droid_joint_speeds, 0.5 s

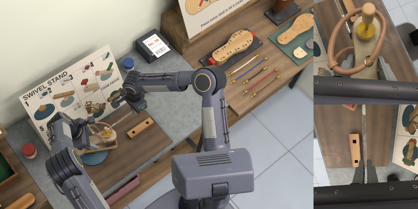R joints 13 48 24 87 -46 58 -61, 535 -191 946, 1 0 -100, 100 6 1, 5. L joints -12 61 -5 73 16 60 64, 528 10 927, -23 -45 -86, -89 46 0, 51. Torso joints 589. Base. Camera -161 325 2590, 35 -32 -88, -62 -78 4

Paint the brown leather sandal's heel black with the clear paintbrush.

[0.05, -0.13, -0.05, 0.21, 0.02, -0.12, 0.20, 1.00, 0.00, 0.00, 0.00, 0.00, 0.00, 0.00, 0.00, 0.70, 0.000, 0.000, 0.000, 0.000]
